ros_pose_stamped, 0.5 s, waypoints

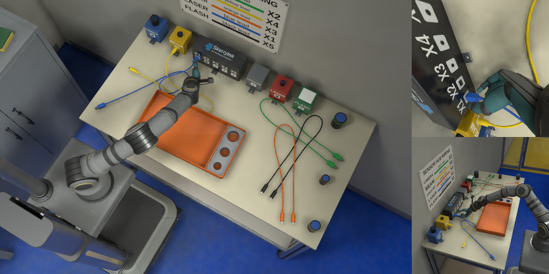R 676 -84 45, 87 49 -1, 0 -1 -100, 15, tips 12 20 104, 13 59 105, 6 36 62. Base. Camera -44 -604 1619, 28 20 -94, 50 -87 -3
pose: {position: {x: 0.6763, y: -0.0836, z: 0.0454}, orientation: {x: -0.613, y: 0.356, z: -0.356, w: 0.609}}
gripper: {position: 0.0151}
thumb: {thumb_x: 0.0121, thumb_y: 0.0198, thumb_z: 0.1045}
index: {index_x: 0.0127, index_y: 0.0590, index_z: 0.1050}
middle: {middle_x: 0.0057, middle_y: 0.0360, middle_z: 0.0616}
base: {forward: 0.0000, left: 0.0000, turn_left: 0.000}

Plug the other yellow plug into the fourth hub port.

pose: {position: {x: 0.6471, y: -0.1022, z: 0.0962}, orientation: {x: -0.616, y: 0.351, z: -0.352, w: 0.611}}
gripper: {position: 0.0156}
thumb: {thumb_x: 0.0117, thumb_y: 0.0208, thumb_z: 0.1040}
index: {index_x: 0.0127, index_y: 0.0587, index_z: 0.1050}
middle: {middle_x: 0.0056, middle_y: 0.0361, middle_z: 0.0619}
base: {forward: 0.0003, left: 0.0000, turn_left: 0.000}
